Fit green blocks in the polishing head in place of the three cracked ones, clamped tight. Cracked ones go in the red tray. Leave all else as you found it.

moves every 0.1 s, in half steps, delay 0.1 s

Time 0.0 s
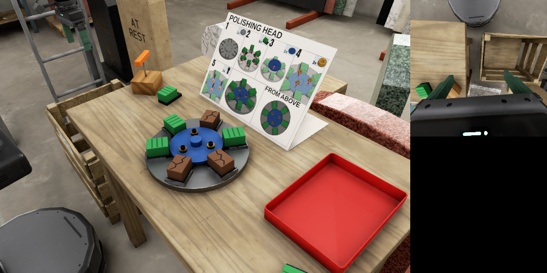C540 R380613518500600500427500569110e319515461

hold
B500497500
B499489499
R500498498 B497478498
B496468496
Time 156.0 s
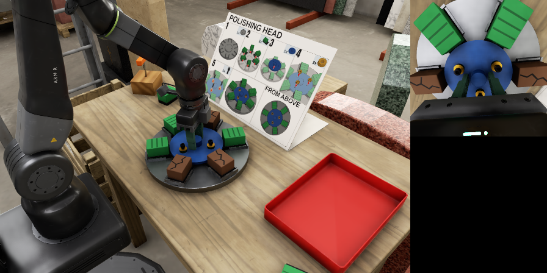C540 R485648420500600500536500593033e430518396

R498500499500500500490
R498500499500500500490
R498500499500500500490
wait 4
R498496499
R498492499
R498482499
R498466499
R499440502
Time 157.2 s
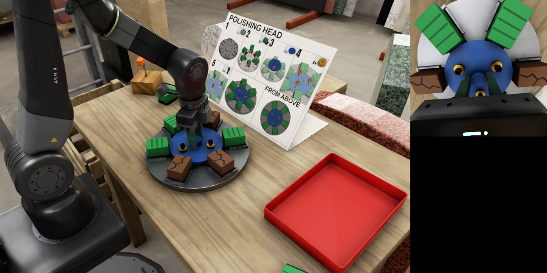C540 R485647420500600500536500593033e430518396

R496416502
R483420512
R466440524
R445466538
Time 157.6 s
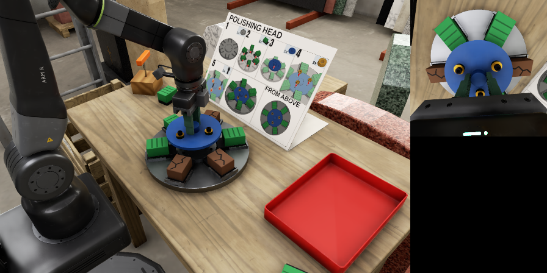C540 R483634421500600500537500593033e421514389

R429484548
R419494553
R416496554
R416494554
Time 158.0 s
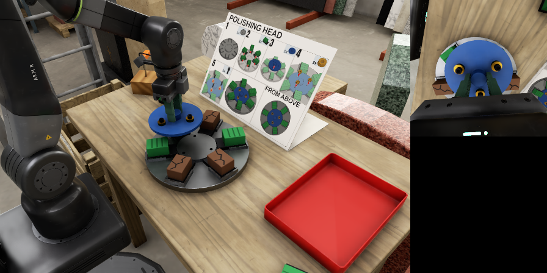C540 R467631432500600500537500593033e411513387

R416494554
R419494553
R419494553
R419494553
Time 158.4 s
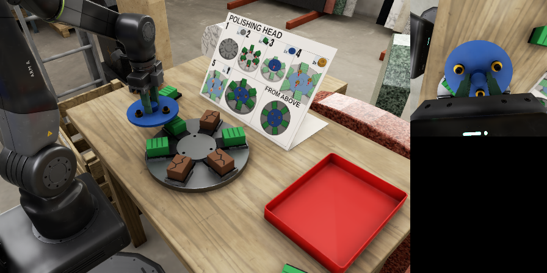C540 R449631444500600500537500593033e407512388

R419498553
R430508546
R442522538
R464544523
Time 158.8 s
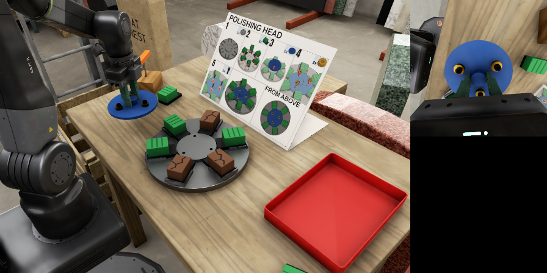C540 R434633454500600500536500593033e405513391

R484562510
R496566502
R500558497
R501544496
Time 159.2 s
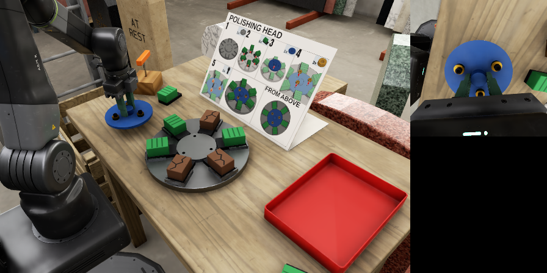C540 R429648457500600500536500593033e406517407

R500528497
R500514497
R500504497
hold
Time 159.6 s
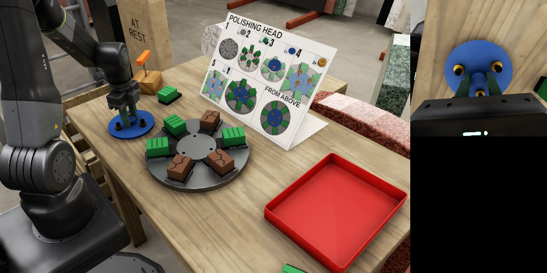C540 R429655457500600500536500593033e407519412

hold
hold
hold
R501502498500500500522
hold
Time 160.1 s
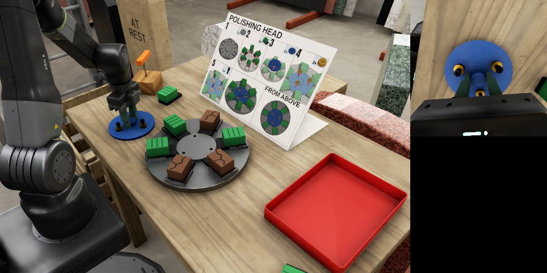C540 R429656457500600500536500593033e407519413

hold
hold
hold
R500498497
R500490497
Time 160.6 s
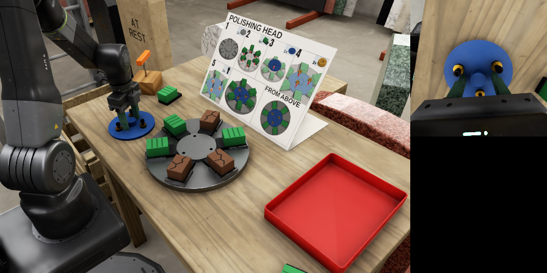C540 R429656457500600500536500593055e407519413

R500478497
R500460497
R501440496500498500500
R508432486500492500513
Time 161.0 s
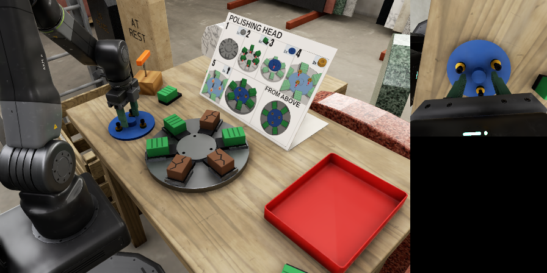C540 R429651457500600500536500593055e406517409

R518438474500482500500
R531454458500470500500
R543470442500460500500
R553482427500450500500
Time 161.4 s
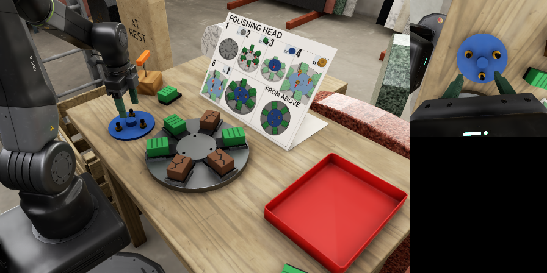C540 R434638450500600500520500598068e405513391

R559490416500442500500
R561496413498438499500
R564498413498436499500
R564498413498436499500
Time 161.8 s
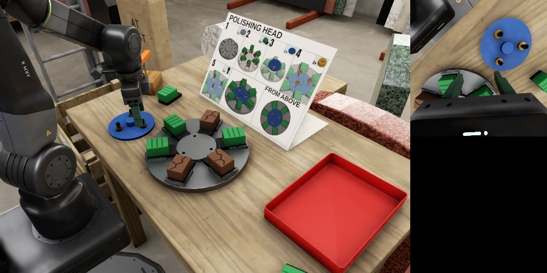C540 R445636435500600501482499598068e405512383

R563496412498438499500
R561496413498438499500
R564496413498436499500
R564498413498438499500
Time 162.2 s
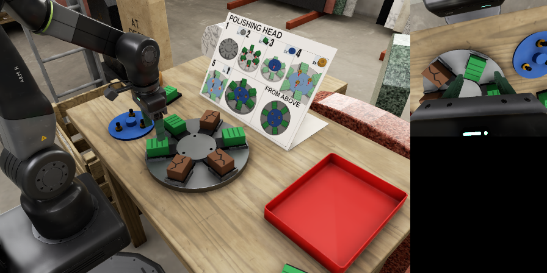C540 R459635416499600501439499579068e406511378

R562498416498438499500
R552498429498448499500
R538498449498462499500
R524500470498478499500
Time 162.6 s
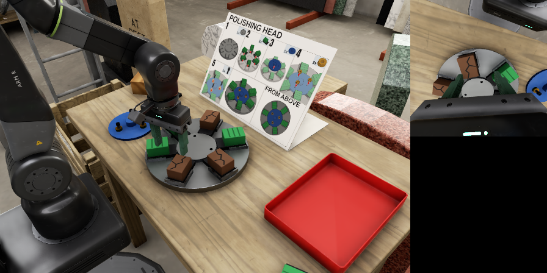C540 R472635398499600501411499546068e409512378

R510500487
R501500498498498499500
hold
hold
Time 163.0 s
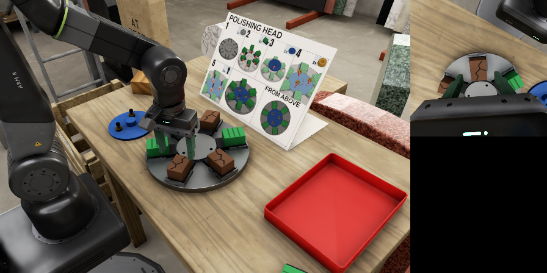C540 R475635395500600500407500536068e410512378

R500516500
R500536500
R502554501
R500562500
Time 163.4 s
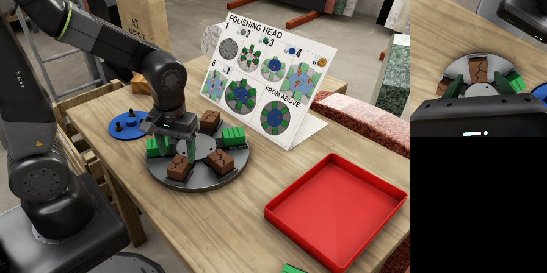C540 R475640395500600500407500537068e417513381

R500548500
R498528499
R498510499
hold
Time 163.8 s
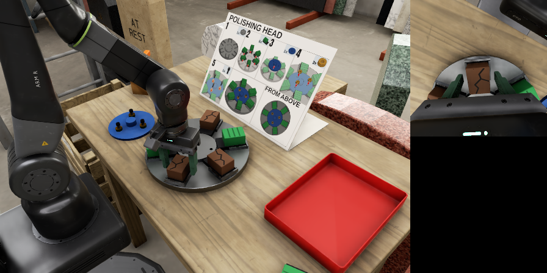C540 R475649395500600500407500537068e423514385

hold
R500500500500500500460
R500500500500500500460
R500500500500500500460
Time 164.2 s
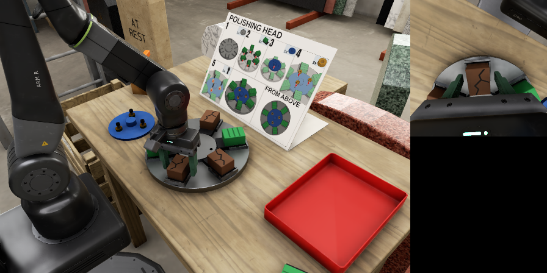C540 R475649395500600500407500537068e423514385

hold
R497498500500500500460
R497498500500500500460
R500498500500500500490
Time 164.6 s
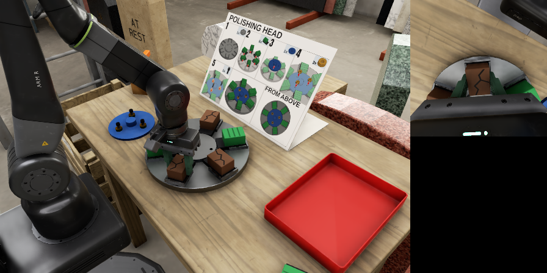C540 R475649395500600500407500537044e423514385

R500498500500500500490
R500498500500500500490
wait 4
R498486499
R498470499
R504448498501502498500
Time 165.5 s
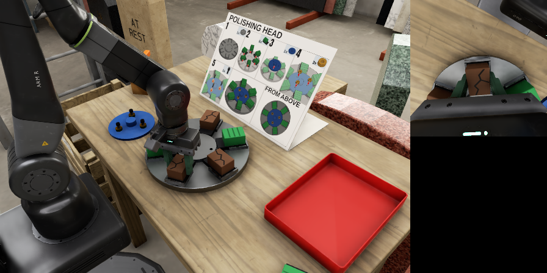C540 R475647394499600500407500537044e421514384

R509434495
R526438487500506500500
R546454478500510500500
R569474468498512499500
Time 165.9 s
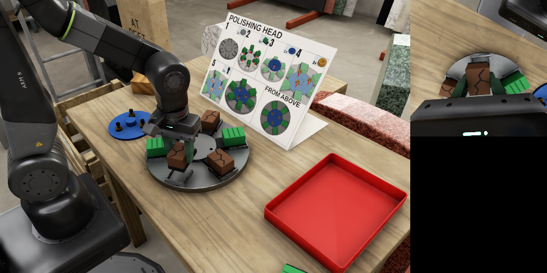C540 R478636393500600500408500539044e414512379

R582488461498516499500
R592496455500518500500
R596498454500520500500
R596500454498520499500
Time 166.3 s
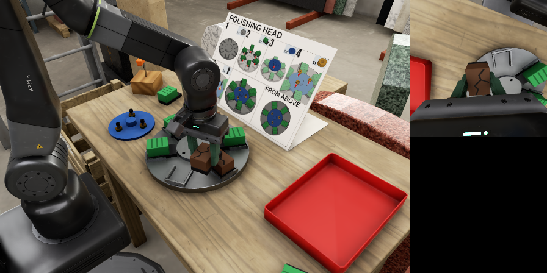C540 R495633385500600500413500549044e425514380

R595498455498518499500
R595498455500518500500
R595498455500520500500
R595498455498520499500
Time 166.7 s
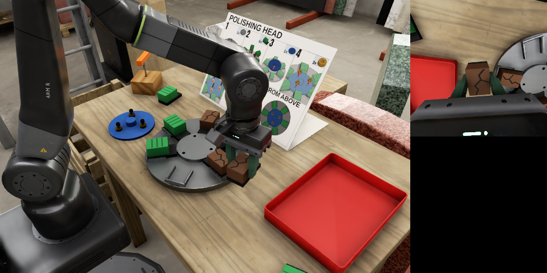C540 R519633374499600500422499563044e446521379

R593498454498518499500
R590500454500518497500
R584506459500518497500
R556520475500512500500
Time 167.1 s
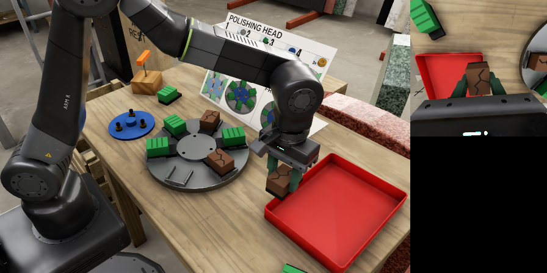C540 R537633365500600500431500572044e458528376

R524532489500506500500
R505522497
R498506499
hold
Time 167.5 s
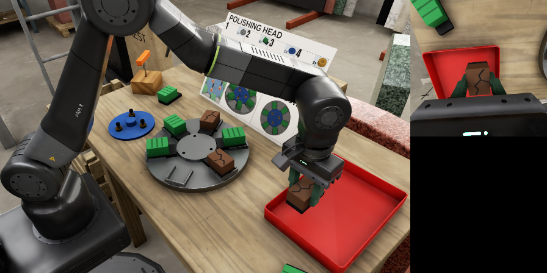C540 R545639361500600500435500576044e466533375

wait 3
R496496502
hold
R496496502
hold
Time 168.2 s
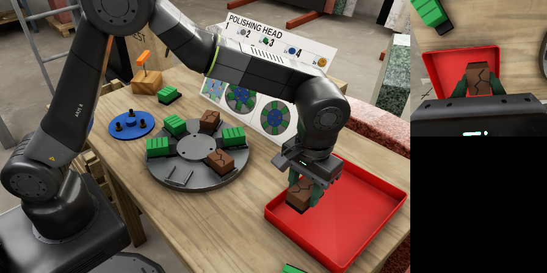C540 R545639361500600500435500576044e466533375

R497496500
hold
R497504500
R498520499
R498540499
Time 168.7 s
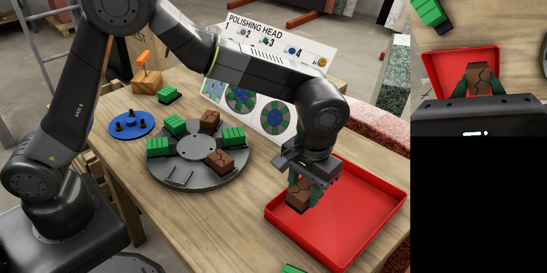C540 R545640361500600500435500576044e467533375

R497558498
R497556498
R498538499
R498516499
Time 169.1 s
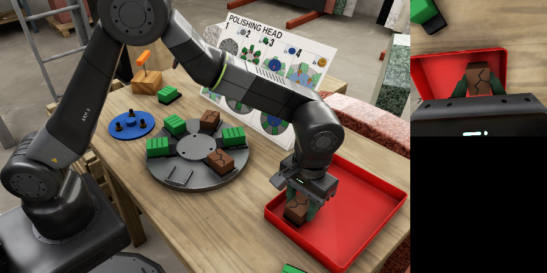C540 R545652361500600500435500576044e472538375

R497504500
hold
hold
R497498500500500500520
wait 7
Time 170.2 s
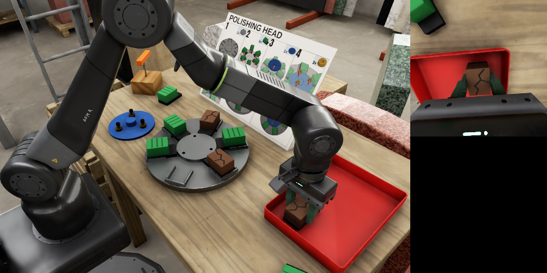C540 R545653361500600500435500576044e473538375

hold
hold
R497492500
R497478500
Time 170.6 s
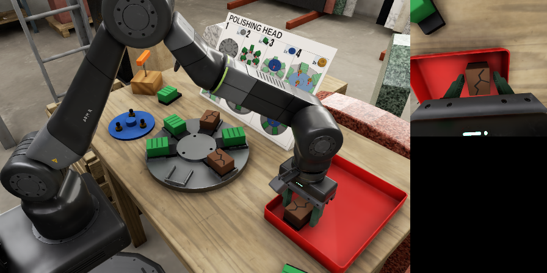C540 R545653361500600500435500576064e473538375

R499456502
R496436505
R488432516501498498504
R473446534
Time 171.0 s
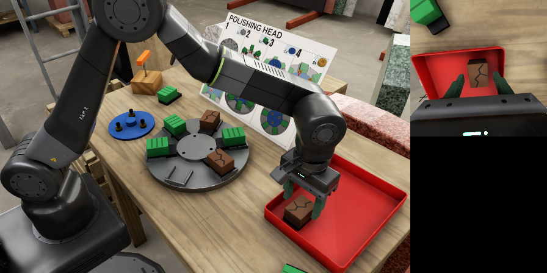C540 R545645361500600500435500576064e469535375

R458466559500498500500
R446484577
R440496588500496500500
R436498590500496500500
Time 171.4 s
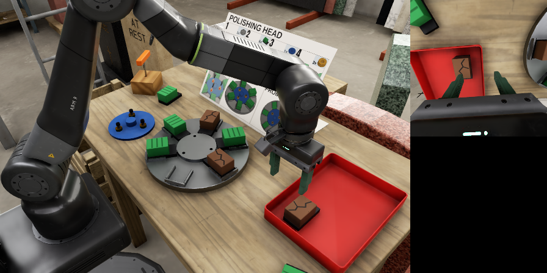C540 R537637373500600500434500575068e459528380

R436498590500496500500
R435498591500496500500
R438498591500496500500
R438498591502496501500
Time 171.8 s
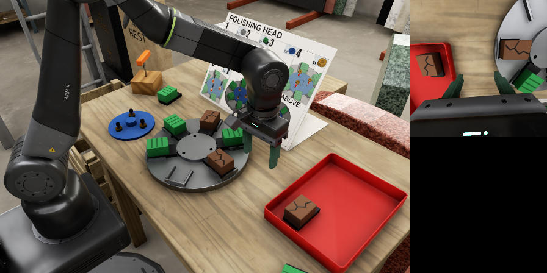C540 R524637392501600499432501573068e449523387

R438498591502496501500
R436498590500496500500
R436500590500496500500
R437500588502496501500
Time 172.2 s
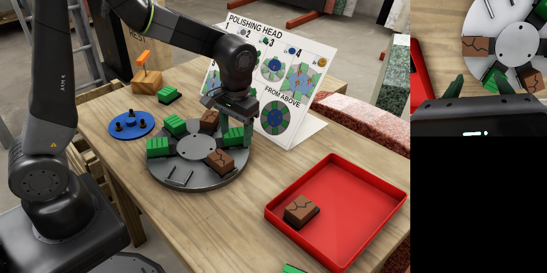C540 R511637412500600499430501571068e440521394

R439498590502496501500
R439498590
R438498591502496501500
R439498590503496500500
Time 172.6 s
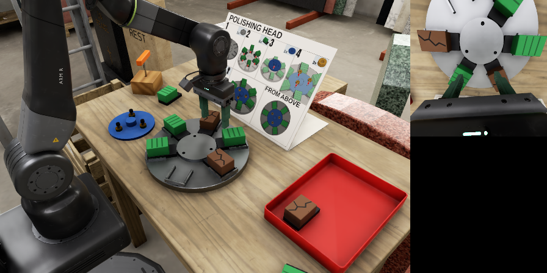C540 R497637432500600499428501569068e433520400

R439500590501496498500
R437500588500496500500
R437500588502496501500
R439498590502496501500
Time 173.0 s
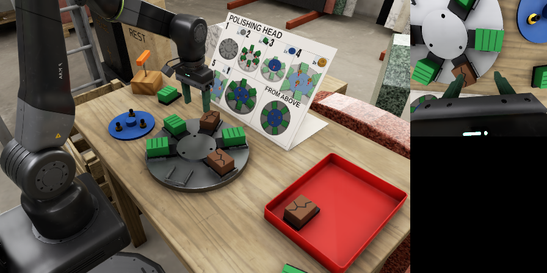C540 R484637452501600499426501567068e427520407

R439498590502496501500
R437498588502496501500
R439498590
R439498590500496500500
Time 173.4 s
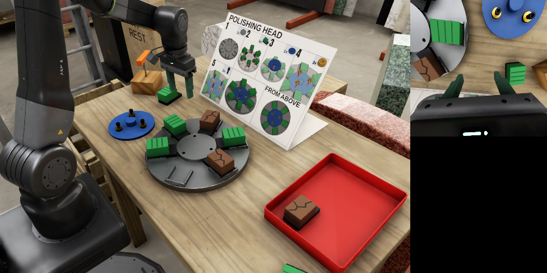C540 R470637472500600499424501565068e423522415

R441504584500496500500
R447508576502496501500
R463508553
R483504522
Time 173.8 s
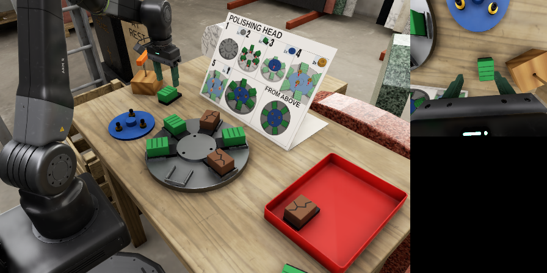C540 R458638491500600499422501563068e419526425

hold
hold
hold
hold
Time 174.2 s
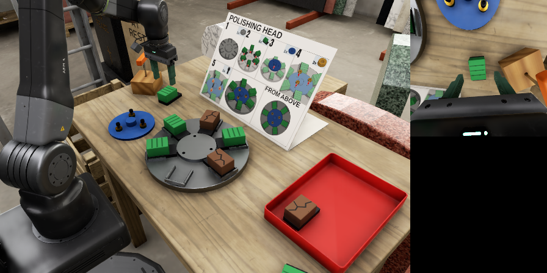C540 R456638494500600499422500562068e418527427

hold
R502498494
hold
hold
hold
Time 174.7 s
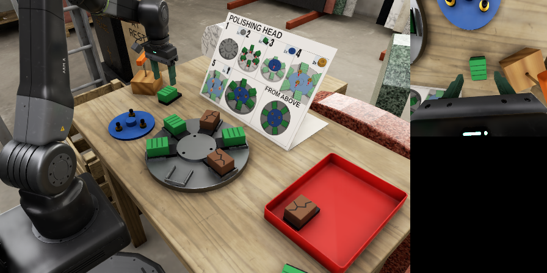C540 R456638493500600500422500562068e418527427

R500518497
R501538498
R502558497
R501564496
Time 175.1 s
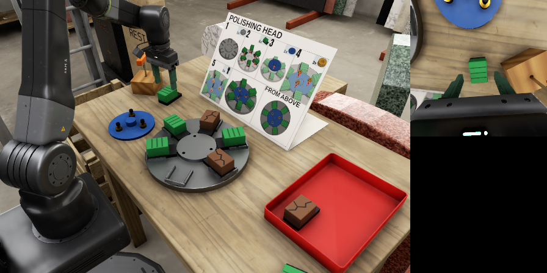C540 R456646493500600499422500562068e419530431

R500552497
R500528497
R500510497
hold
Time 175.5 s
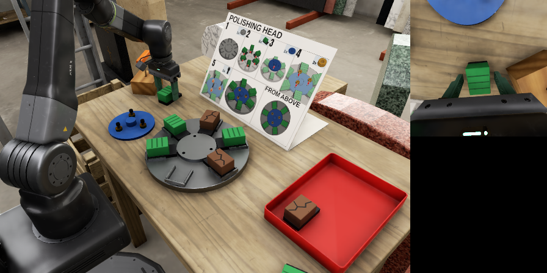C540 R456654493500600499422500562068e421533435

hold
R500498497501500498460
R500498497501500498460
R498498499500500500460
R498498499500498500460
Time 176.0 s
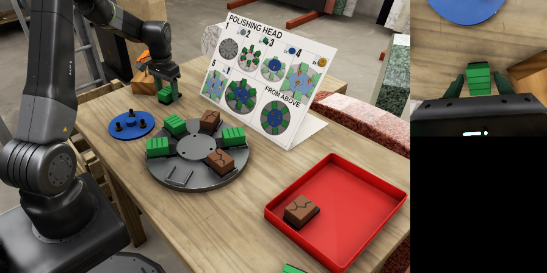C540 R456654493501600500422500562055e421533435

R500498497500498500490
R500498497500500500490
R500498497500500500490
hold
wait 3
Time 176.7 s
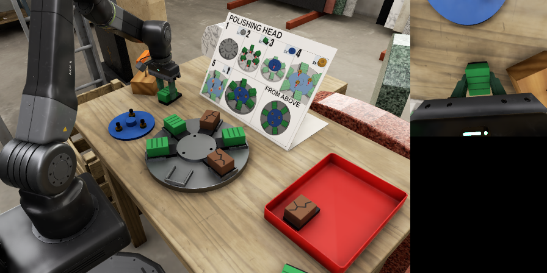C540 R456654493500600500421500562044e421533435

R500484497
R500466497
R500442497
R501426493
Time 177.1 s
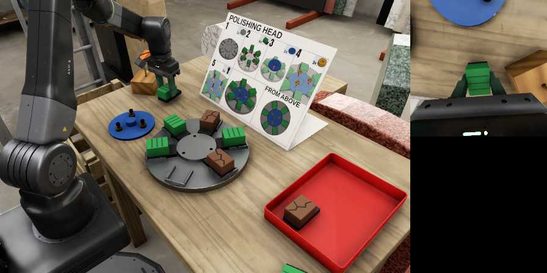C540 R456648493500600500421501562044e419530431

R503426480
R506436464500498500500
R509454443500496500500
R514470424500494500500
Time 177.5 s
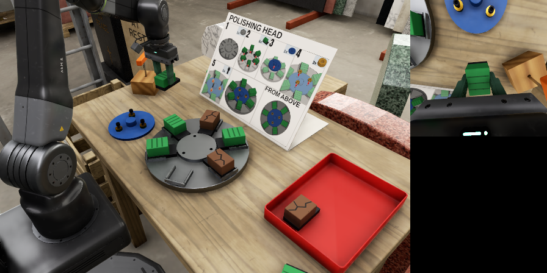C540 R457635488500600500421500561044e418525423

R518484407500492500500
R518492397500490500500
R519496392500490500500
R519498390500492500500
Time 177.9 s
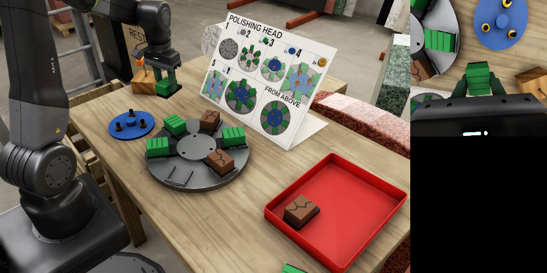C540 R461633468500600500417500556044e417519410

R520498391500492500500
R519498392498490499500
R519498392498490499500
R519498392500492500500
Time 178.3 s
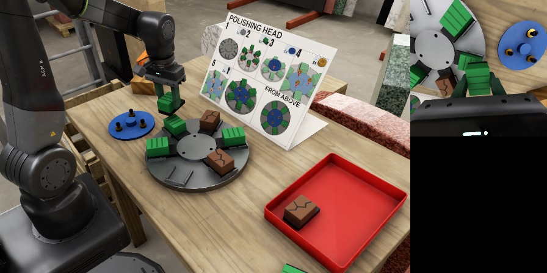C540 R466633441500600500413500549044e414514393

R520496391500492500500
R520498391498490499500
R519498392498490499500
R521498394498492499500
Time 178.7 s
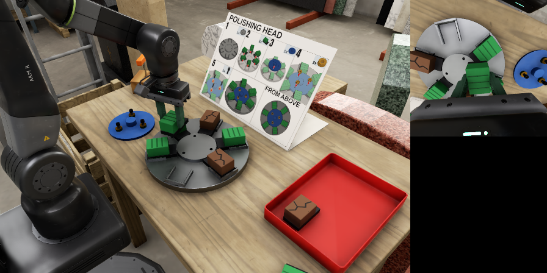C540 R470633421500600501410500544043e412512385

R521498394498492499500
R520500398497492500500
R515514423497494500500
R510528452500496500500
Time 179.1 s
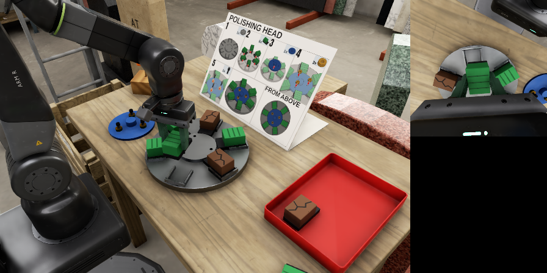C540 R474633398500600500408500538043e409512378

R505522478
R502506494498498499500
hold
hold
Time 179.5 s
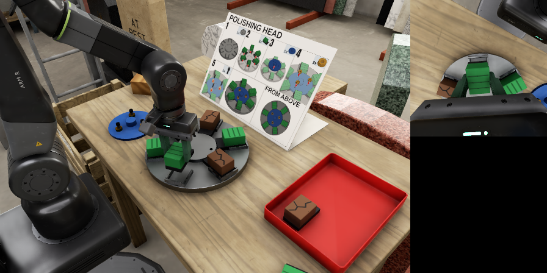C540 R475637394501600500407501536043e412512379

hold
hold
hold
R500500503
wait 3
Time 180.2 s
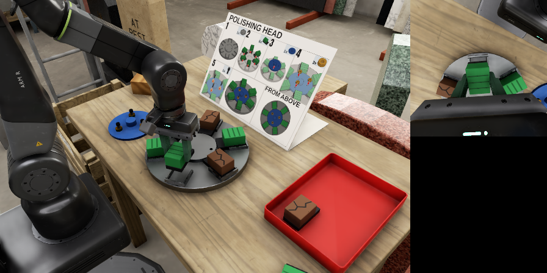C540 R475637394501600500407501536043e412512379

R498514499
R497532500
R497542500
R498542499
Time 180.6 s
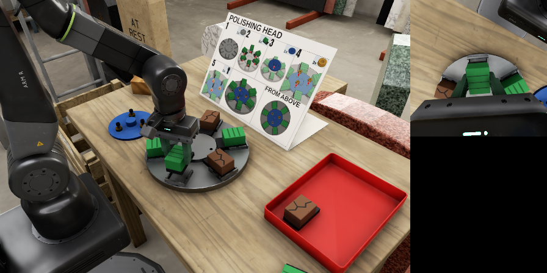C540 R475641394501600500407500536043e415512381

R498532499502500501500
R500518500
R498510499
hold
